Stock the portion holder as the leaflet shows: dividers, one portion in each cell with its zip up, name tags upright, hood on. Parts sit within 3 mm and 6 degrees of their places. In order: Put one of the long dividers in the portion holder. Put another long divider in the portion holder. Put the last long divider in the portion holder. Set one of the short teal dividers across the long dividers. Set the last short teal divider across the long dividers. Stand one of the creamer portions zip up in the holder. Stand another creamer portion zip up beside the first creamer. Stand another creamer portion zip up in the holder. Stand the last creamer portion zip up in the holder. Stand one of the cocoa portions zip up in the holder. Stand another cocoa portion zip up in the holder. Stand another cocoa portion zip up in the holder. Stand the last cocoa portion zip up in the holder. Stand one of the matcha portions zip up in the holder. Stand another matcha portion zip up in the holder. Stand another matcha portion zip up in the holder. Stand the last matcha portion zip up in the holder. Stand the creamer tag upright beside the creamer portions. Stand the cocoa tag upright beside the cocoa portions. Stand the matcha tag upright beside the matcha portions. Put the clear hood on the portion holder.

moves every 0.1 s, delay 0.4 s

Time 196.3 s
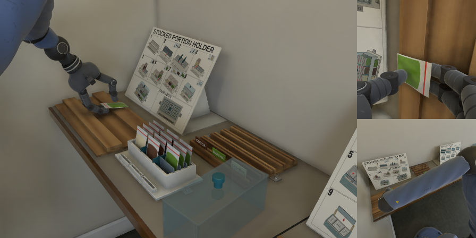C526 R435624531547583531431556454027t500475677i515523678m485524678e434507413

R498500499t500505500i500495500m500495500
R498498499t500505500i500495500m500495500
Rt500499500i500499500m500494500
R499497500t500502499i500498499m500498499
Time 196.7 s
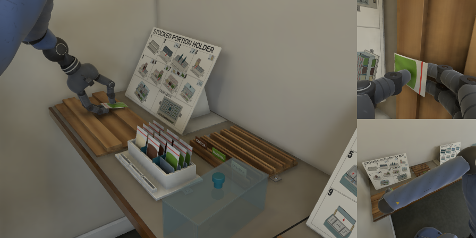C526 R434625530547583531431556454015t500481677i515518678m485519678e434507413

R500495501499500501500t500506497i500496498m500497498
R501493501t500510496i500494497m500496497
R503490502499500502500i500495498m500496498e500498497
R504487503499500502500
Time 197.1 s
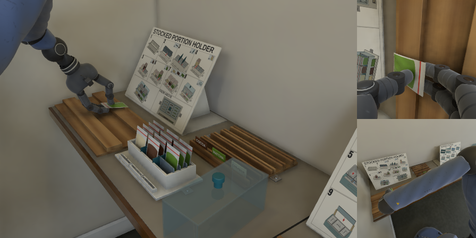C526 R433624530547583531431556454010t500482677i515515679m485514679e433507413

R507484505499500502500m500496499
R508482506498500503500t500503499i500495498
R506476505495500507500m500496499
R502471502494500510500t500503499i500496499
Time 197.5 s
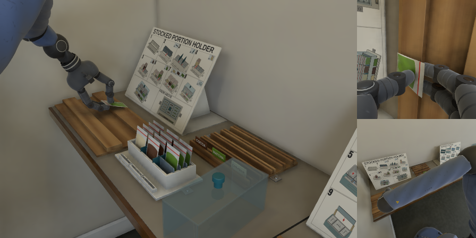C526 R435621530545584530430554454004t500487675i515513677m485513677e433506411

R500479501496500507500
Rt500504499
hold
Rm500497499
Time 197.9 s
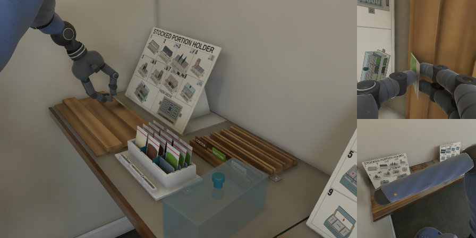C526 R437612532538589525426546451001t500488675i515511676m485511677e435505409

R500498497499500500500t500505498
R508492481498500502500e508496483
R516486464498500504500e516493466
R520482456498500505500i500496499m500496499e520493457
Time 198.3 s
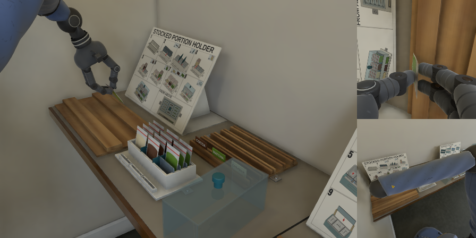C526 R437609532534591523424542450001t500488675i515511677m485511677e435505408

R520483455497500505500
R520483456496500505500
R520483457496501505500
R519483457496501505500e511496462
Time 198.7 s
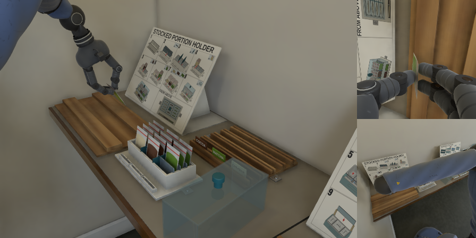C526 R442605522531593521423538449001t500488675i515511677m485511677e440502396

R519483457496501505500e508496462
R519483456496500505500e508497462
R520483456496500505500e507499463
R521485456496501505500e503497464
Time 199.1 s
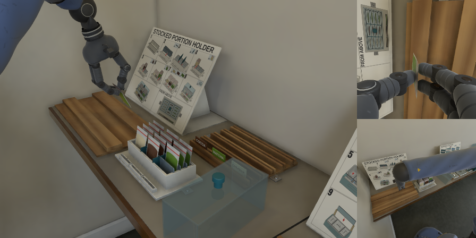C526 R451599503524596517420530448000t500488675i515511677m485511677e447500377

R520488456496501505500e492490465
R520491456496500504500e491491465
R520495455497500503500e499498465
R521499454497501503500e505504465
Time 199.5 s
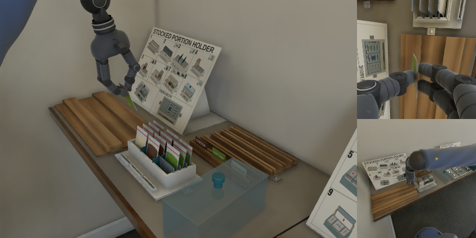C526 R461592483517598513418521447000t500488675i515511677m485511677e449499359

R521499454497501504500e504505467
R520499455497500504500e503505468
R520498455497500503500e502504470
R520497455497500503500e500504472
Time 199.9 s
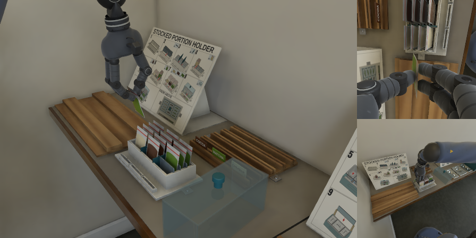C526 R470589464511599509417514447000t500488675i515511677m485511677e448497343

R520497455497500503500e498504474
R519500456497500503500
R517505461497500503500
R510518477
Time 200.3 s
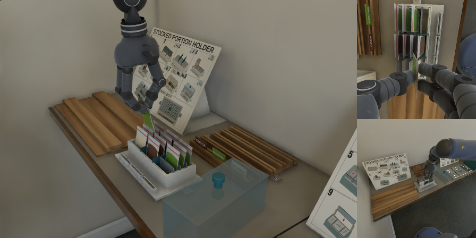C526 R480589443505600505416507446000t500488675i515511677m485511677e449499328

R503527493
R499519500
R499505501
hold
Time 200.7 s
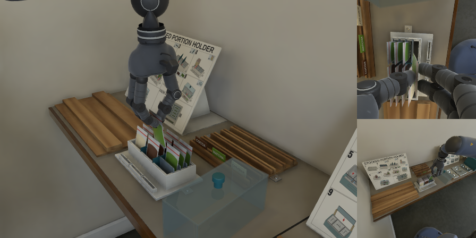C526 R488591425500600503416502446000t500488675i515511677m485511677e451503317

hold
R499499500
Re499498501
hold
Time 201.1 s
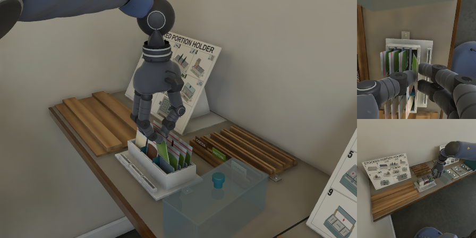C526 R488598425500600501416501446000t500488675i515511677m485511677e453505317

hold
R499504499
R499510498499500499500
R498512500
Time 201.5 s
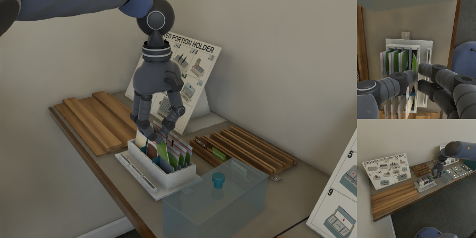C526 R488598425500600501416501446000t500488675i515511677m485511677e452504318

R498512503
R499515502
R499519501
R500520501
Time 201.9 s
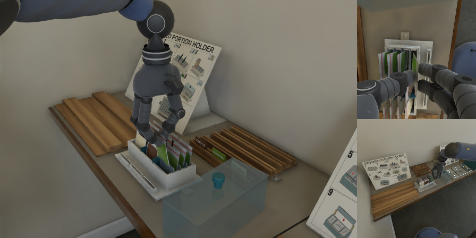C526 R488601424501600501416501446000t500488675i515511677m485511677e454506318

R500519500
R499511500e505506498
Re501502498
hold
